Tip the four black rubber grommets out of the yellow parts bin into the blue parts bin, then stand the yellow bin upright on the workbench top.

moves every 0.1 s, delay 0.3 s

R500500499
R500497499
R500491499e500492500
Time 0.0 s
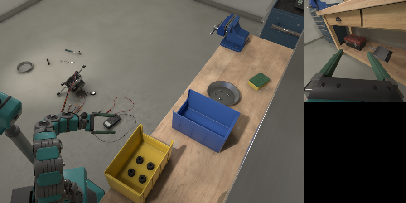C551 R454769428594529516509523403080e399720365

R501484500e500483501
R501478500e500478500
R500473499e500477498
R500474499e500478498
R500479499e500480500
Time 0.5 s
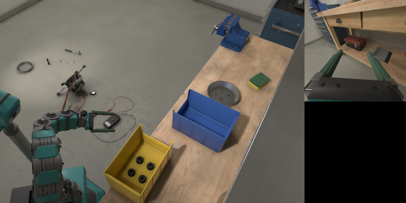C551 R455763429594529516509523403080e399714365

R500480499e500480500
R500479499e500479500
R501479499e499479500
R501480499e499480500
R500482499e500481501
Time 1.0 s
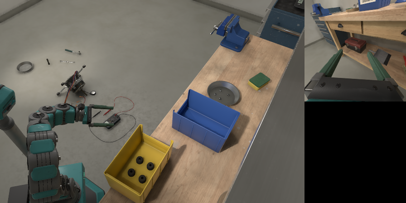C551 R454750428594529516510523403080e399702364

R500488499e500483503
R500495499
hold
hold
hold
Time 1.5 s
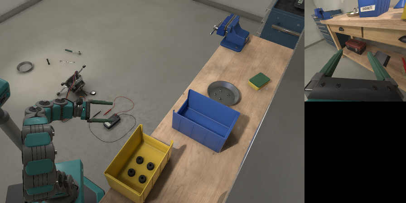C551 R454743428594529516510523403080e398693365

hold
R504496493505500504472e497497485
R507492486511501509500e495494468
R510488477518502514500
R512485471523503517500
R512483467524504517500
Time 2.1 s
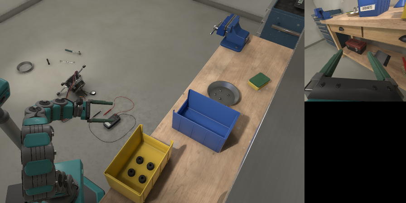C551 R456742427593532517508529404080e398692359

R510481466525505516500e516511442
R508479467525507515500e514513448
R506478467525509514500e510512455
R502478468525511512500e503510460
R499477467525512511500
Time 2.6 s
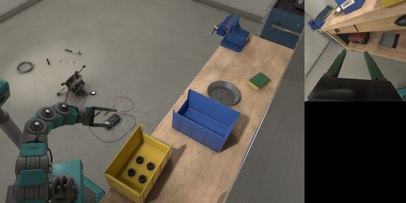C551 R461732410582550529486566426052e406696327

R497476467526512509500
R495476467526513507500
R493475469526514506500
R492474469526515504500
R492476470524518503500
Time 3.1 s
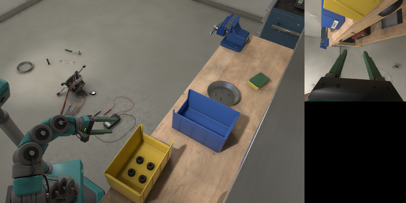C551 R461719390578550538456586476052e402700306

R492477472523520503500
R493478474522521503500
R494479475521522503500
R495481476520524504500e458489524
R496484476519525504500
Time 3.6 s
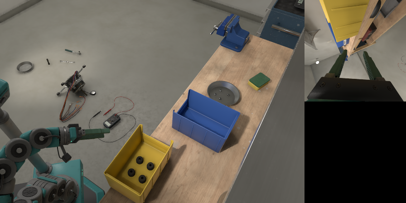C551 R457706375586541531451583528052e372698301

R498486476517526504500
R498487477517527505500
R499489479517527505500
R500492478516527505500
R501493477516526506500
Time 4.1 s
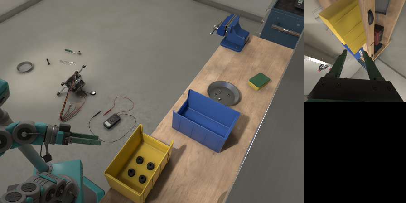C551 R454697361591541504470560574052e355690317

R502496477517526506500e512482525
R502498477518526507500e517482522
R503501478518526507500e521482520
R504503478518526507500
R504504479518524507500
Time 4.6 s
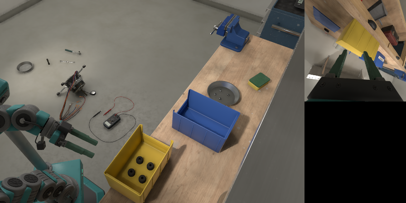C551 R454693349580555476508530595052e358680332

R503504482515520506500e519488513
R503502487511515504500e513491514
R502502493506509503500e507495509
Re502499503
hold
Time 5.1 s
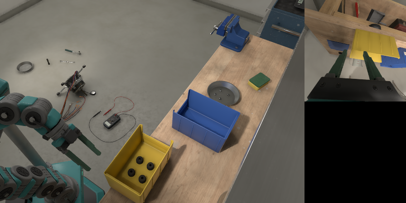C551 R455694339558575468548501588052e368673340

hold
hold
hold
R502500499
hold
hold
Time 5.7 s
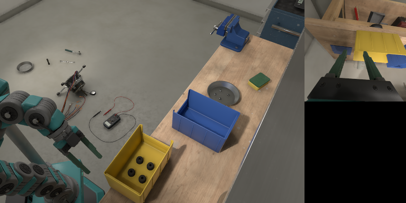C551 R455694338556576467550500586052e369672341

hold
R513501493e507499504
R526502486501500501500e515497507
R534507482502499502500e524497503
R538512480502499502500e529500494
R537517478501500501500e528503487
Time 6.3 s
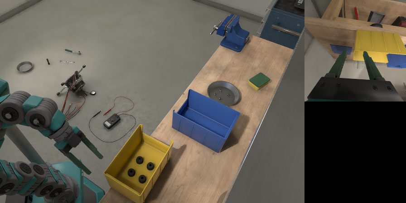C551 R459694336556576467550500586052e373671342

R534522480
R527523484500499500500
R520520489
R512515492
R508509495
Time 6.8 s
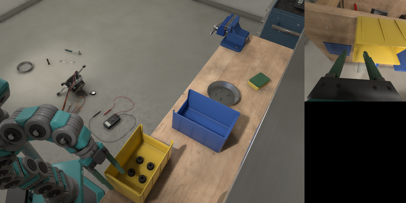C551 R478703326553579470550500587052e387673337

R504504497
R501502499
hold
R500500500
R500500500500500500460
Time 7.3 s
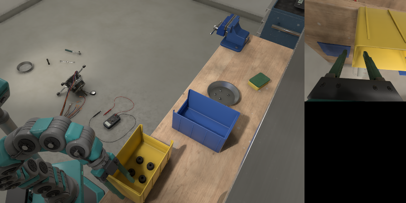C551 R483709323554579470549500587052e390675335

R500500500500500500460
R500500500500500500460
R501500500500500500460
R501500500500500500460
hold
hold
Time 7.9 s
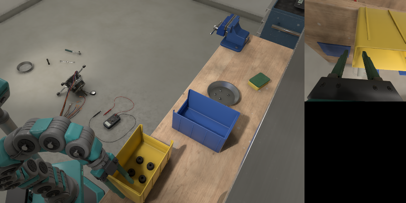C551 R483709323554579470549500587036e389675335

hold
hold
hold
R500499500
R500495500
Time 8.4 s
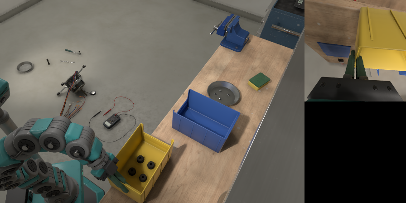C551 R483709323554579470549499587003e389675335

R500490500
R500486500
R500484499
R500488500
hold
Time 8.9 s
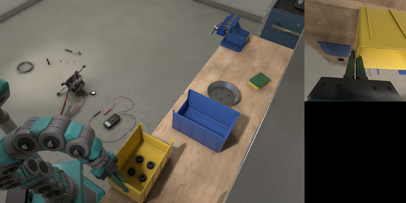C551 R483706323553579469549501587003e391673337

R500498500
hold
R500499500502500499500
hold
R502492502501499499500
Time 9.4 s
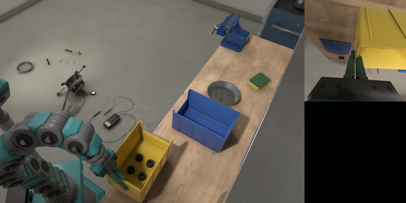C551 R483703323553579469549501587003e391673338

R506482505498496499500
R511473507495493500500
R514467510490492501500
R515464511487492500500
R514466512485493499500
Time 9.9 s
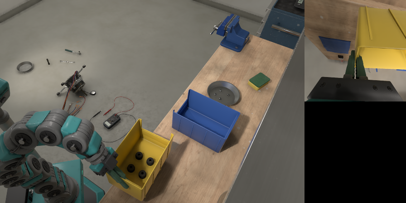C551 R485698324555578470545503589003e395671341

R514468512485492499500
R514469511485491499500
R515471511485491498500
R515471512486491497500
R516472513487490498500
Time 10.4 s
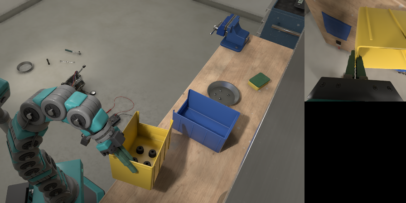C551 R492680331559570460529528592003e405667358

R517473514487489498500
R517473514487489496500
R518475515487489496500
R518476516487488496500
R519477517487488496500
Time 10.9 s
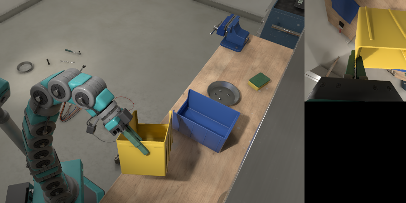C551 R501664339569556455514551585003e411668367

R518475518488488496500
R519477520488488495500
R520477521488488494500
R519478522489488495500
R521478525489488494500
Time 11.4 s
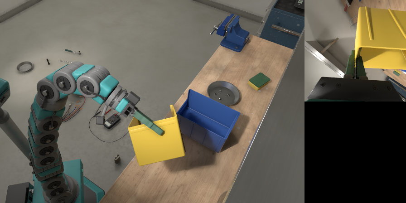C551 R512651349582540460500571571003e414669371

R523479526487489493500
R523482527488490493500
R524484530489490493500
R526487533489490493500
R526490534489491493500
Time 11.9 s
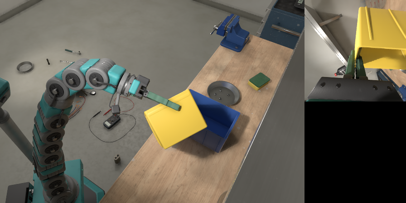C551 R524640363593521471497586552003e420670374

R525492534489491493500
R523493535488492494500
R521496536487494495500
R520498539486495494500
R518500537485496494500
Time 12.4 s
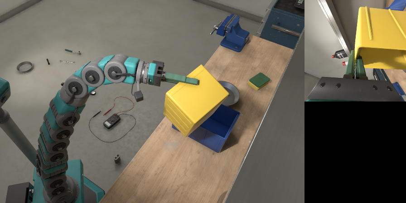C551 R539634382599504485501595532003e428674380

R513500536484498495500
R509502535484500495500
R507502533484502494500
R505503530484505494500
R503504527485507494500
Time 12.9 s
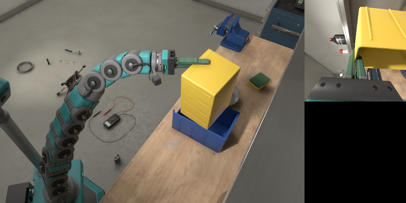C551 R549634404599491492509599504003e436680391

R500503525486508492500
R498503521487509491500
R498505520487510491500
R498507521487510491500e510523525
R498509522487509490500e510525522
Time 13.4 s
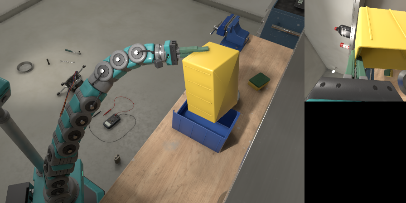C551 R550637420596475485520595475003e440688406

R497510523487509490500e511527521
R497510519488508491500e512526517
R496510517489506492500e510524512
R498507511492503495500e507517506
R499502504496501498500
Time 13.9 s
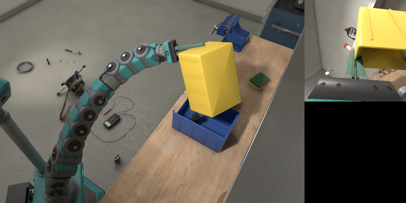C551 R549643433586455475527581449003e445702418

hold
R499498499498500499500
R500498499
hold
hold
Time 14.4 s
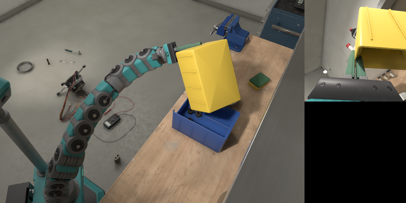C551 R549646437582448475529575441003e446706420

R498498498498500499500
R497497498
R497495498
R498496498
hold
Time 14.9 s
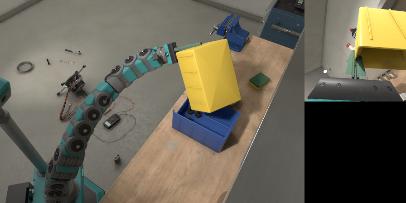C551 R549646437582448476530574440003e445706419

hold
R500492492503498502500
R501486484508495505500
R500481475512492508500
R501480468515489511500
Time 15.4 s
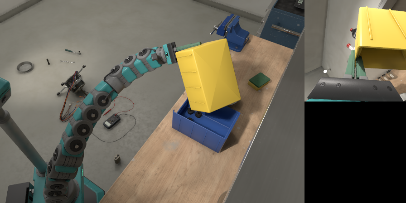C551 R548645436582449476529575440003e445704419

R501481464516487512500
R501485464517486511500
R499490463518486510500
R497492460519488510500
R492493456519492508500
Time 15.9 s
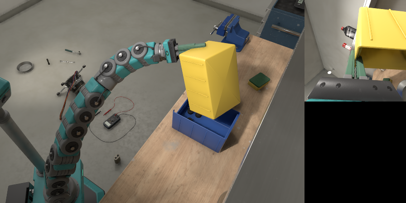C551 R550636420596475485521594474003e439686404

R488495454519497506500
R483495451519501505500
R479497452518504505500
R474498452516506505500
R471499453515508505500
